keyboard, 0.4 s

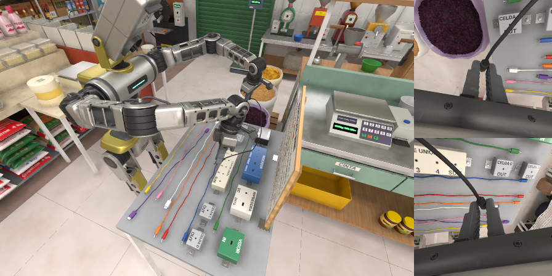R 52 541 459, -23 94 -24, 4 -24 -97, 12. L 226 542 890, 1 95 32, -71 23 -66, 11. Base. Camera 747, 1 69 73, 100 -1 0

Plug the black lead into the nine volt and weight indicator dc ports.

R> d45 r38 w47 e8 l23 x12 L> d30 r37 w5 k16 q9 l17 x11
